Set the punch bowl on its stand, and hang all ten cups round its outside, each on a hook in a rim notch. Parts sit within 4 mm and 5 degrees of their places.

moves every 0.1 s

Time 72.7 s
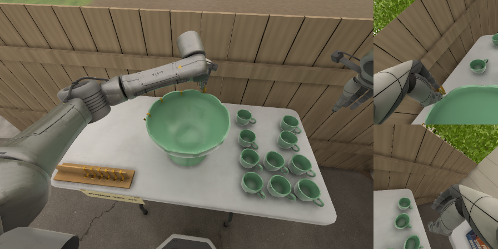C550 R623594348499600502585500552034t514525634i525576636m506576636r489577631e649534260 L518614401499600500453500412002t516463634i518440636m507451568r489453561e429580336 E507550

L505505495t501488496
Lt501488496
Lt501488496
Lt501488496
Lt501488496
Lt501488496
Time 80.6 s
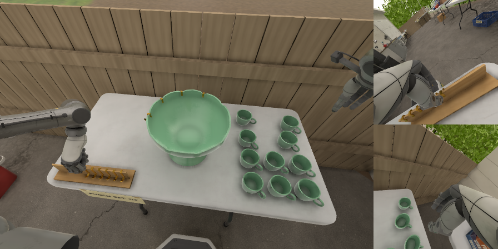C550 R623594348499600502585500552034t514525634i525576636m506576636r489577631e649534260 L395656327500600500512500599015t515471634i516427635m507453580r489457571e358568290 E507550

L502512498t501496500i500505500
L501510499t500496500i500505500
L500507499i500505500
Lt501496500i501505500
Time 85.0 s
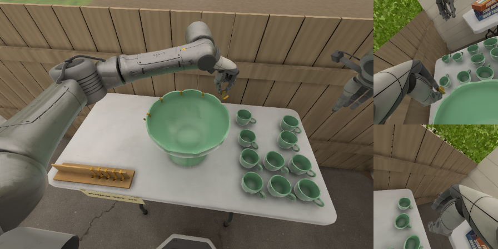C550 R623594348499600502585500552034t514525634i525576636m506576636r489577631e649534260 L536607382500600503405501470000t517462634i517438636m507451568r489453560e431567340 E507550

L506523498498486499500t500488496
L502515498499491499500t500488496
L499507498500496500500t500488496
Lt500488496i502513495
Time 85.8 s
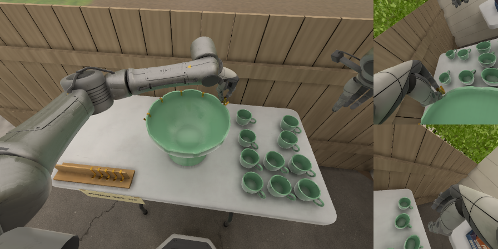C550 R623594348499600502585500552034t514525634i525576636m506576636r489577631e649534260 L539616382500600500412500453001t516462634i517439635m507451568r489453560e433573339 E507550

L496504499t500487496
L495507499499498500500t500488496
L494509500499497500500t500488496
L496510499t500488496
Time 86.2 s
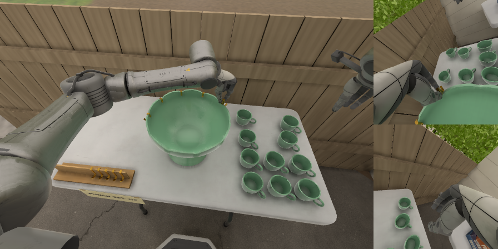C550 R623594348499600502585500552034t514525634i525576636m506576636r489577631e649534260 L537619382500600499413500450001t517462634i517438636m507451568r489453560e432575338 E507550

L497509499t500488496
L498508499t500488496
L499507499t500488496
L499506498t500488496
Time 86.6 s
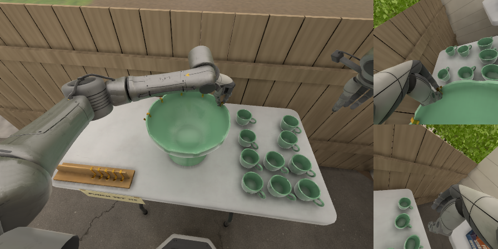C550 R623594348499600502585500552034t514525634i525576636m506576636r489577631e649534260 L537623382500600499413499450001t517462634i517438636m507451568r489453560e432578337 E507550

L499504499t500488496
Lt499488496
Lt499488496
Lt499488496
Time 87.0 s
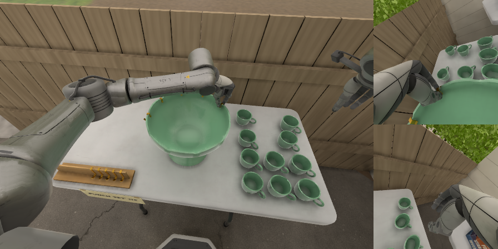C550 R623594348499600502585500552034t514525634i525576636m506576636r489577631e649534260 L537624382500600499413500450001t517462634i517439635m507451568r489453560e432578337 E507550

Lt499488496
Lt500491497i502509497
L499500499t500497499i501503499
Lt500501500i500499500
hold
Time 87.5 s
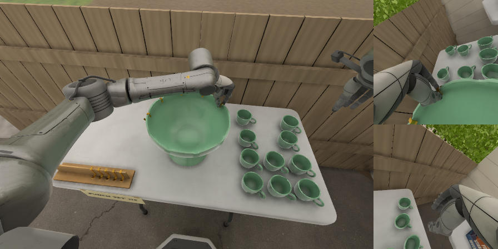C550 R623594348499600502585500552034t514525634i525576636m506576636r489577631e649534260 L537624382500600499413500450002t516463634i518438636m507451568r489453560e432578337 E507550

L499499499i499499500
L499494499t500501500
L499487499t499503500i499497500
L496478499500501500500t499507500i499493500m500501503r500502503
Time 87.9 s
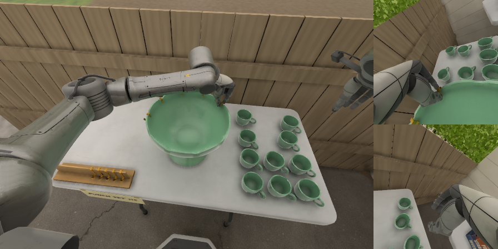C550 R623594348499600502585500552034t514525634i525576636m506576636r489577631e649534260 L537622382500600499413500450005t516465634i517436636m507451568r489453560e432577337 E507550

L492473499500502500500t498509500i499490500m500500505r500503507e494480505
L481472501500506501500t499506500m500501508r500503507e487477505
L470474503500510502500r500501507
L456479505500514504500m499499504
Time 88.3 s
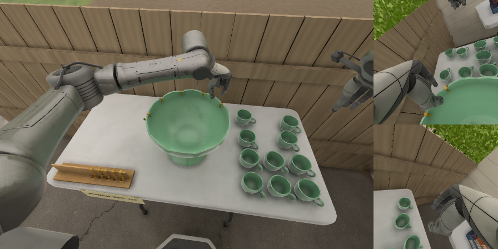C550 R623594348498600502585500552034t514525634i525576636m506576636r489577631e649534260 L529611383498600500409498458017t515473634i516426636m507453575r489456568e425569339 E507550

L446484506500517505500m499500502r500500503
L440489504500519505500m500500502
L438492503501519505500m500500502
L437494501501520505500m500500502r500500501
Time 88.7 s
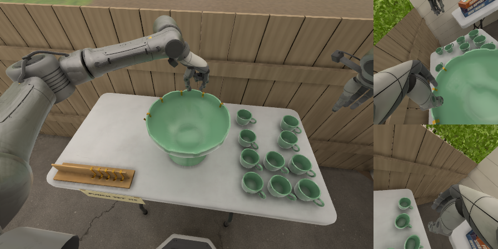C550 R623594348498600502585500552034t514525634i525576636m506576636r489577631e649534259 L505606386492600503402492483018t515473634i516426636m507453578r489456571e410561336 E507550

L436497499501521505500m500500502
L435500497501521506500
L434504494500522506500
L436508490500523506500m500500501e473495485
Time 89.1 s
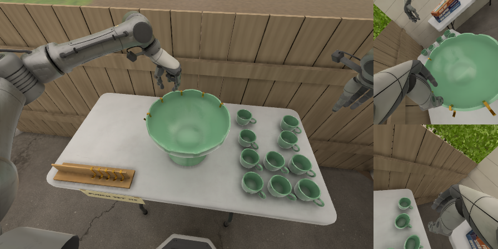C550 R623594348498600502585500552034t514525634i525576636m506576636r489577631e649534259 L481606385486599508402486510018t515473634i516426636m507453579r489456571e395558330 E507550

L438512486501523506500e473494484
L440517481500524505500
L443522477500524505500
L447526473499525505500
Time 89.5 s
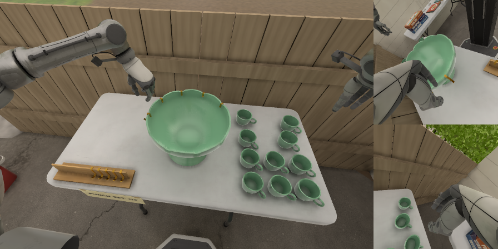C550 R623594348498600502585500552034t514525634i525576636m506576636r489577631e649534260 L453613378484597516414478546017t515473634i516426636m507453580r489456571e382557321 E507550

L451530470498525504500
L454533466497526503500
L457534463496526503500
L460535460495526502500
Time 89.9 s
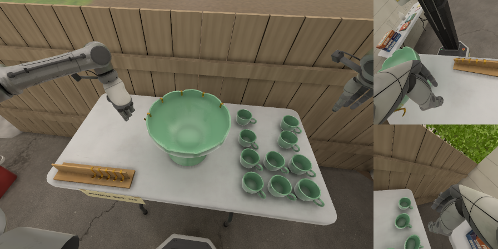C550 R623594348499600502585500552034t514525634i525576636m506576636r489577631e649534260 L433626365486597520439476575017t515473634i516426636m507453580r489456571e372560311 E507550

L462535459494526501500e485504482
L464534458493525500500e487504483
L465532457492525500500
L467531457491525499500
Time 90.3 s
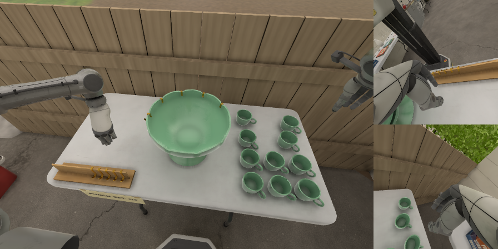C550 R623594348499600502585500552034t514525634i525576636m506576636r489577631e649534260 L420639350492598516467483593017t515473634i516426636m507453580r489456571e365562303 E507550

L468529458491524499500
L471526460492522499500
L475522465492519499500
L482515474494514499500
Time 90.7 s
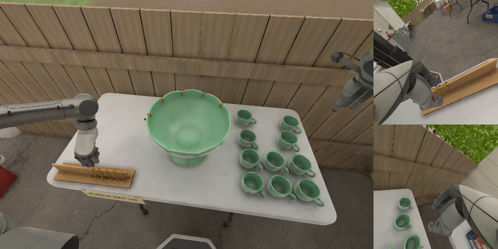C550 R623594348499600502585500552034t514525634i525576636m506576636r489577631e649534260 L406653331499600504504496600017t515473634i516426636m507453580r489456571e360564296 E507550

L489509484496509499500
L495504492
hold
hold
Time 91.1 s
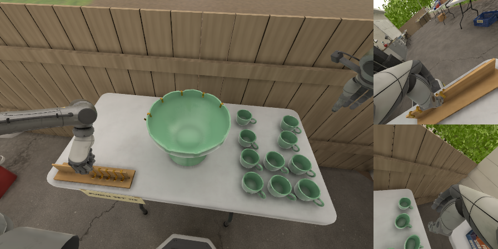C550 R623594348499600502585500552034t514525634i525576636m506576636r489577631e649534260 L402655326500600500512500599017t515473634i516426636m507453580r489456571e359565294 E507550

L501502499t500498500i500503500
L501506498t501495500i500506500
L501510498499501500500t501495500i501506500
L501511499t501495500i501507500
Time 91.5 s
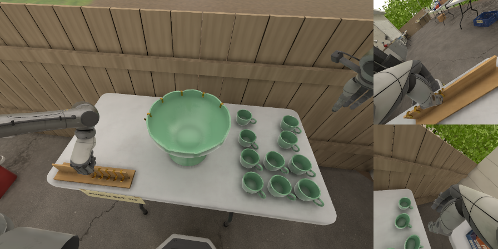C550 R623594348499600502585500552034t514525634i525576636m506576636r489577631e649534260 L403659326500600499513501599010t515468634i517432636m507453580r489456571e360567295 E507550

L501510499t501496500i501507500
L500507499t500496500i500506500
L500503499t501496500i501507500
Lt501496500i501507500
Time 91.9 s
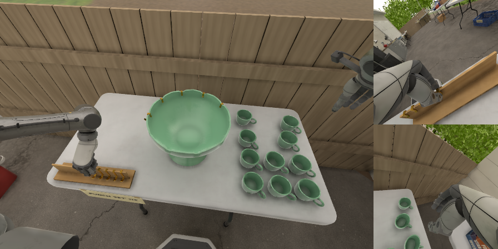C550 R623594348499600502585500552034t514525634i525576636m506576636r489577631e649534260 L403661326500600499513501599003t516464634i517438637m507453580r489456571e361569295 E507550

Lt500499500i500503499
Lt501494498i501507497m500500499r500500499
Lt501489497i502511495m500500496r500500497
Lt502485495i502511495
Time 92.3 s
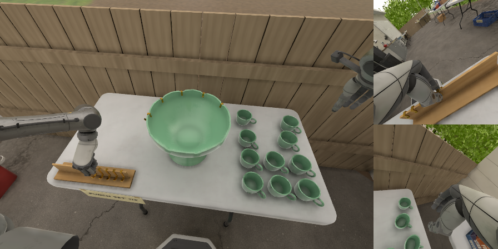C550 R623594348499600502585500552034t514525634i525576636m506576636r489577631e649534260 L403661326500600499513501599002t516465635i518441636m507453578r489456570e361569295 E507550

Lt502485495i502510495m500500497r500500497
Lt502484495i502514495m500500497r500500497
L500495499t501486496i502515495m500500497r500500497
L500490499
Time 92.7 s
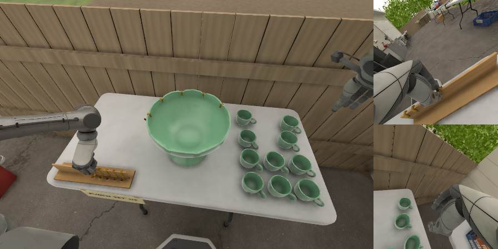C550 R623594348499600502585500552034t514525634i525576636m506576636r489577631e649534260 L403660326500600499513501599000t516463634i517440636m507453574r489456566e361569295 E507550

L500482499t502486497i503516495m500500497r500499497
L500475499
L502469499500499501500t502486496m500500497r500499497
L507466499500498501500t502486495m500500497r500499497
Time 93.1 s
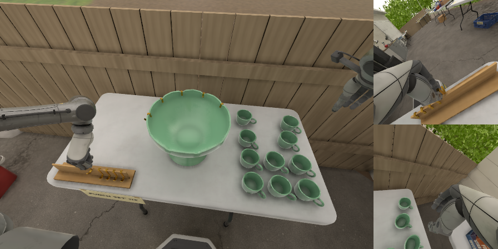C550 R623594348499600502585500552034t514525634i525576636m506576636r489577631e649534260 L403651326499600500512501599000t516463635i519440637m507453571r489455563e359563294 E507550

L516464498499496500500
L527464498498493500500t502486496m500499498r500499498
L538465498498490500500e508491515
L546467497498488500500e512493520
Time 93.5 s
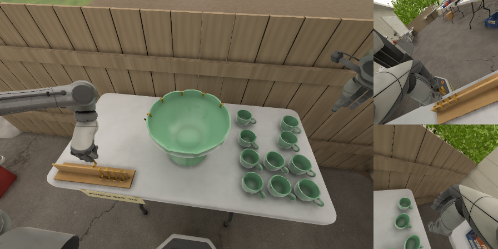C550 R623594348499600502585500552034t514525634i525576636m506576636r489577631e649534260 L417634325498600498500502600001t516463635i519440637m507452568r489454560e360557297 E507550

L551468496498487500500
L554469496497487500500
L555470497497486500500
L555472497498486499500
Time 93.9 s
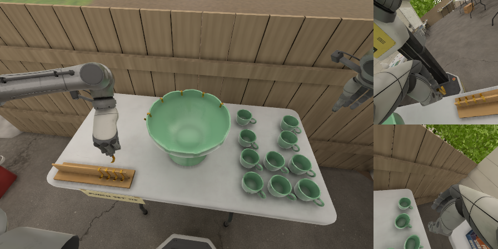C550 R623594348499600502585500552034t514525634i525576636m506576636r489577631e649534260 L440621324498600495481505598001t516463635i519440637m507452568r489454560e367556307 E507550

L555473497498486499500
L555474497497486499500e526500527
L556475499498486499500e527499527
L556477500498485499500e529501526
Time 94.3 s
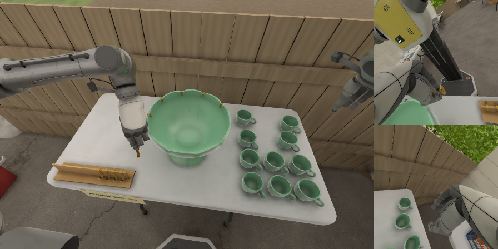C550 R623594348499600502585500552034t514525634i525576636m506576636r489577631e649534260 L463610323499600492461507592001t516463635i519440637m507452568r489454560e377555317 E507550

L557479501498485499500e532502526
L559481502499485499500e534500526
L561484504500484499500e536500525
L561486507500483498500e538500523
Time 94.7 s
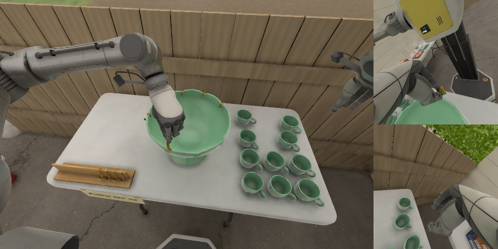C550 R623594348499600502585500552034t514525634i525576636m506576636r489577631e649534260 L489602324500600490442508581001t516463635i519440637m507452568r489454560e391555328 E507550

L561490509500483498500
L561493511500483498500
L560497514501482499500
L559501518502481499500t504486495
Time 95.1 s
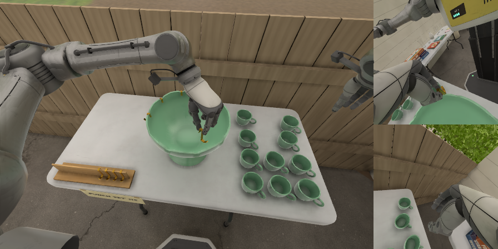C550 R623594348499600502585500552034t514525634i525576636m506576636r489577631e649534260 L515600330502600491423508564001t516463635i519440637m507452568r489454560e408555337 E507550

L557505522502479499500t504486495e541499513
L554510526503478500500t504486495
L546517531504478501500t504486496
L537522535504478501500t504486496
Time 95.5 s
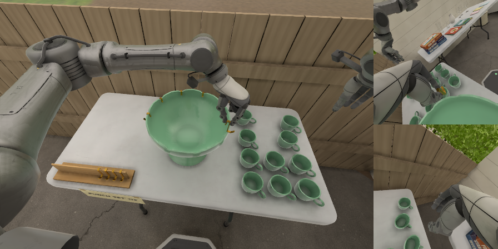C550 R623594348499600502585500552034t514525634i525576636m506576636r489577631e649534260 L536605342502600494407504537001t516463634i519440637m507452568r489454560e425554341 E507550

L525525536504480501500t504486496
L516524534504483501500t504486496
L508519525504487501500t504486496
L503512516503492501500t505486496
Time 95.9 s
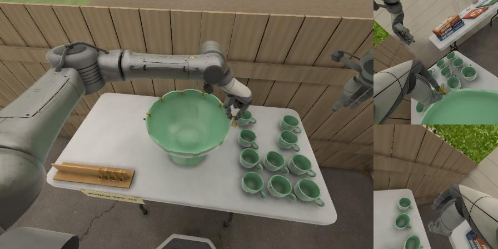C550 R623594348499600502585500552034t514525634i525576636m506576636r489577631e649534260 L543614355500600498401500516001t516463634i519440637m507452568r489454560e433558342 E507550

L500506508502496500500t505486496
Lt505486496
Lt505486496
Lt505486496
Lt505486496
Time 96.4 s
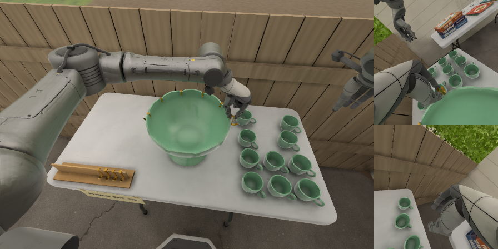C550 R623594348499600502585500552034t514525634i525576636m506576636r489577631e649534260 L543615356500600499401500514001t516463634i519440637m507452568r489454560e433559342 E507550

Lt505486496
L498499498t505486496
Lt505486496
Lt506486496
Lt506486496
Lt506486496
Lt506486496
L498500499500498500500t506486496
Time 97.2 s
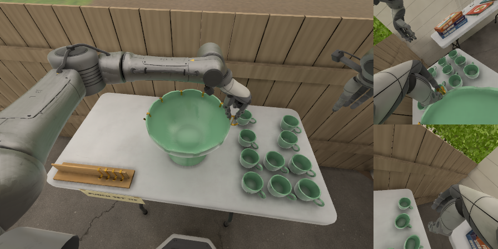C550 R623594348499600502585500552034t514525634i525576636m506576636r489577631e649534260 L543615356500600499401500513001t516463634i519440637m507452568r489454560e433559342 E507550

L497503500501496500500t506486496
L497506501501494499500t506486496
L497508501501493498500t506486496
L497508500501495499500t506486496
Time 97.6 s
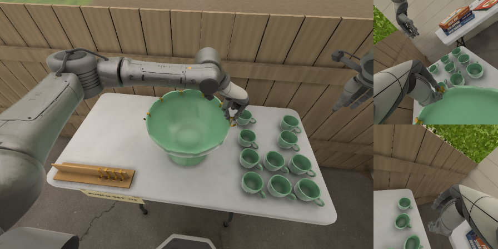C550 R623594348499600502585500552034t514525634i525576636m506576636r489577631e649534260 L542619357501600501400501505001t516463634i519440637m507452568r489454560e431561341 E507550

L497508499501497499500t507486496
L498508499t507486496e500504499
L498508499t507486496
L499506499t507486496
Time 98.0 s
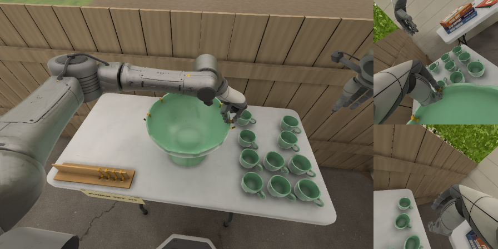C550 R623594348498600502585500552034t514525634i525576636m506576636r489577631e649534260 L542623357502600501400502503001t516463634i519440637m507452568r489454560e430563341 E507550

L499505499t507486496
L499502499t507486496
Lt507486496
Lt507486496
Lt507486496
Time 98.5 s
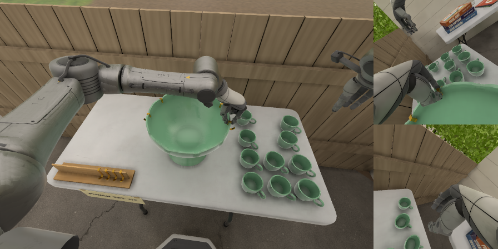C550 R623594348499600502585500552034t514525634i525576636m506576636r489577631e649534260 L542624357502600501400502503001t516463634i519440637m507452568r489454560e430564341 E507550

L499499499t507486496
Lt507486496
Lt507486496
Lt507486496
Lt507486496
Lt507486496
Lt507486496
Lt507486496
Lt507486496
Lt507486496
Lt507486496
Lt505489497i501512496
L499500499t502496499i500504499
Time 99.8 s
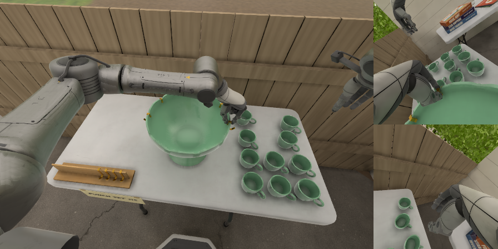C550 R623594348499600502585500552034t514525634i525576636m506576636r489577631e649534260 L542624357502600501400502503001t516463634i519440637m507452568r489454560e430564341 E507550

Lt500501500i500499500
hold
L499499499t500501500i500499500
L499495499i500499500
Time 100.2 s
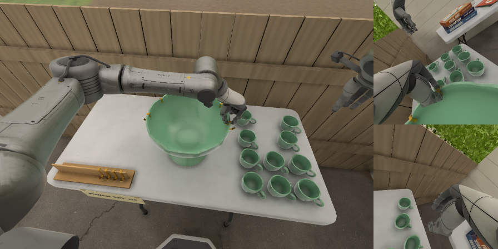C550 R623594348499600502585500552034t514525634i525576636m506576636r489577631e649534260 L542624357502600501400502503004t516465635i519438637m507452568r489454560e430565341 E507550

L499489499t500502500i500497500
L497481498500501500500t499506499i499492499m500501503r500501503
L494475497t498508500i498490499m500501506r500502506
L485473494500504500500t499509500i498490499m500501505r500503507
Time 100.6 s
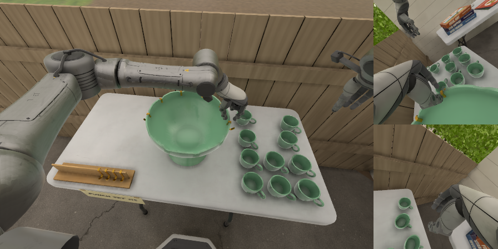C550 R623594348498600502585500552034t514525634i525576636m506576636r489577631e649534260 L541617357502600501400502504012t515470634i518432636m507453571r489455563e429560341 E507550

L475474491500508500500t499504500m500503505r500502507
L461477488500512500500t500501500i499498500m500502504r500500505
L450482484500515500500t500498500m500501504
L444488481500516500500
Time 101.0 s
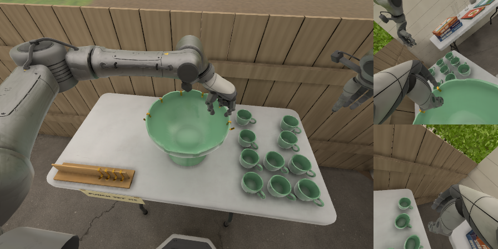C550 R623594348498600502585500552034t514525634i525576636m506576636r489577631e649534260 L526608352503600502402502520018t515474634i516426636m507455577r489456570e415554339 E507550

L441492480500517500500r500500501e455491484
L441495480499518500500m500499502
L441498480500519501500
L441503481500519501500
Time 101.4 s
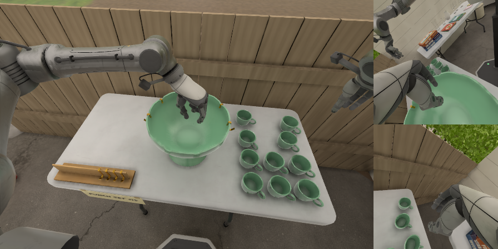C550 R623595348498600502585500552034t514525634i525576636m506576636r489577631e649535260 L501606344504600503410502544017t515473634i516426636m507454579r489456571e395552331 E507550

L441505482500520501500m499499501
L440509482500520500500
L440514483501520500500e468499475
L442519484501521500500e474500477
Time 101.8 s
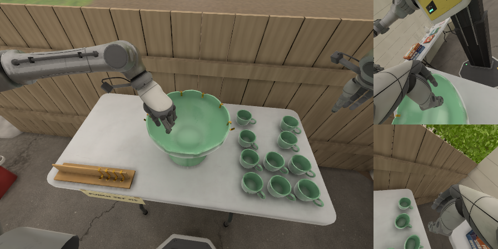C550 R623594348498600502585500552034t514525634i525576636m506576636r489577631e649534260 L476609337505600504427501568017t515473634i516426636m506453580r489456571e379551319 E507550

L444522485501521500500e476503477
L445527488501521500500e478504478
L446532488501521499500
L448534490501521498500
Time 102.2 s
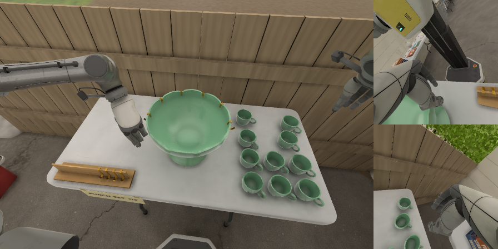C550 R623594348499600502585500552034t514525634i525576636m506576636r489577631e649534260 L453620332509600504451501587017t515473634i516426636m506453580r489456571e368552309 E507550

L449536491501521498500
L449538491501521497500
L450539491501520496500
L451539491501520495500e491510485
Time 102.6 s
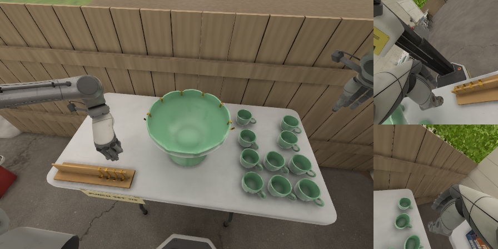C550 R623594348499600502585500552034t514525634i525576636m506576636r489577631e649534260 L435634329515599502476501597017t515473634i516426636m506453580r489456571e362556300 E507550

L451539492502520495500e492509486
L456536493502518495500e495509490
L462531493501515496500
L473522495501510498500
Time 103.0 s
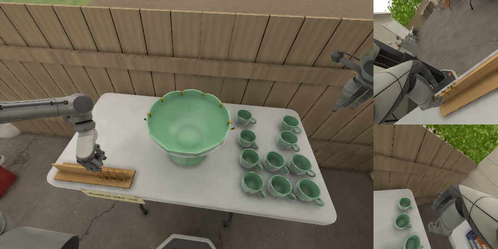C550 R623594348499600502585500552034t514525634i525576636m506576636r489577631e649534260 L414651326525597498506500600017t515473634i516426636m506453580r489456571e359560295 E507550

L483514496501507499500
L492506497
L497502498
L499500499
